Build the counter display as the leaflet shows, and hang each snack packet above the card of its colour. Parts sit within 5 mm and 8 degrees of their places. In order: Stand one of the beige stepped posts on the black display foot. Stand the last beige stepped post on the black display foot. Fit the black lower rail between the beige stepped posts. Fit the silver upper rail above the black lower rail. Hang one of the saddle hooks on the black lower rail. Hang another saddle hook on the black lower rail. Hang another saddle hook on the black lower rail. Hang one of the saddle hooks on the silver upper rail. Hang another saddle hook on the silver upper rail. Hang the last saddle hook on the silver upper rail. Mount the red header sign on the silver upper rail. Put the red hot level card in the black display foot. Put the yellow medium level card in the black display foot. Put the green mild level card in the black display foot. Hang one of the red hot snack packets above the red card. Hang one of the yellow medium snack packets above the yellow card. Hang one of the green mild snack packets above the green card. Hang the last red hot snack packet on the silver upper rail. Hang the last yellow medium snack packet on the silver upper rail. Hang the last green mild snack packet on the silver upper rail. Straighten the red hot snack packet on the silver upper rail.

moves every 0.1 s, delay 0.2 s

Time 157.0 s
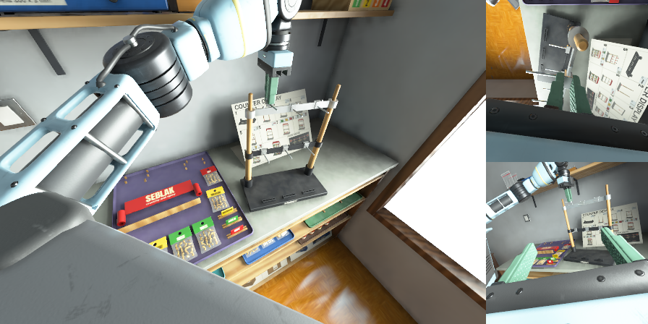C542 R610572274430481569570500571101e611602172 L517551372503600501475499597012e463522322 E521542

L501504500
L500503501
L499501502
L499501502
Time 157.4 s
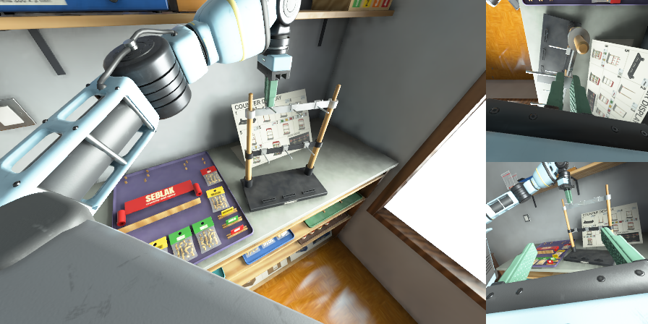C542 R610572274430481569570500571101e612602172 L517553372503600501475500597012e462523323 E521542

L499501502
L500502501
L500503500
L500506500
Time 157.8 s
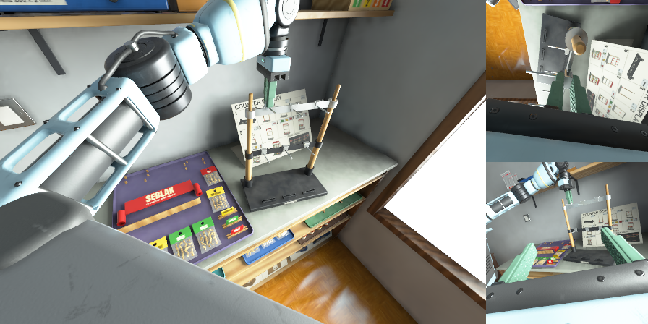C542 R610572274430481569570500571101e612602172 L517554373503600501475500597012e462523323 E521542

L500508499
L500508499
L500507499
L500504500
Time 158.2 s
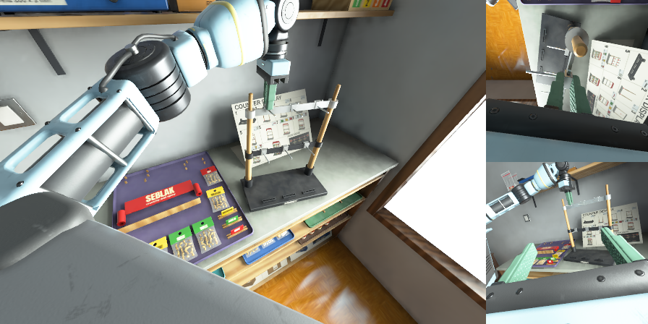C542 R610572274430481569570500571101e612602172 L517556373503600501475500597012e461524323 E521542

hold
hold
hold
L500501500500500500514
hold
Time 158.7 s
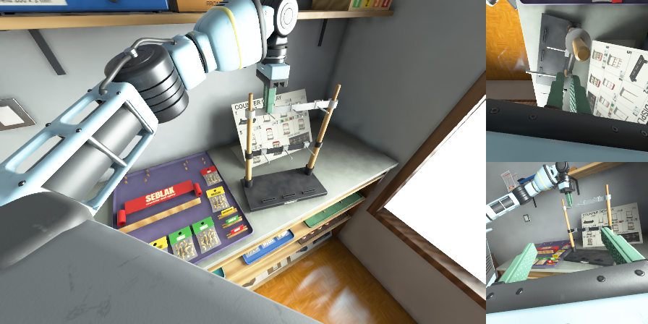C542 R610572274430481569570500571101e612602172 L517558373503600501475500597012e460525324 E521542

hold
hold
L500498500
L500494500
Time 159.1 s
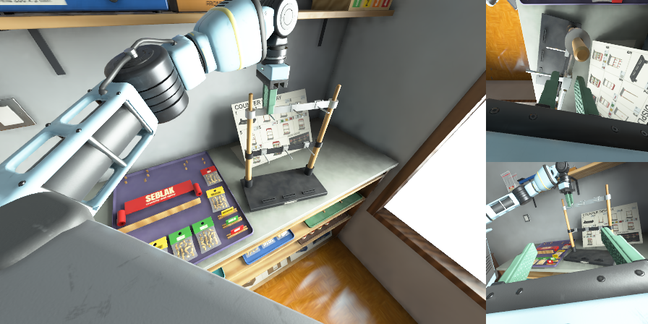C542 R610572274430481569570500571101e612602172 L517558373503600501475500597026e460526324 E521542

L500487499
L500480497
L497479491500500499500
L494482480501499498500
